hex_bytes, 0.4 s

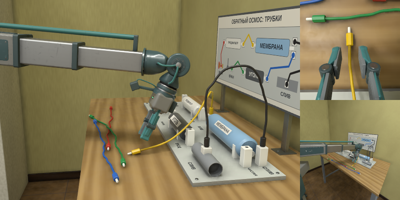R -13 301 854, -42 90 -8, -17 0 98, 27. Base. Camera 1209, 0 22 97, 100 -1 0

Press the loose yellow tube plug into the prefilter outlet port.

8227F79D27F68487F9B85800800800
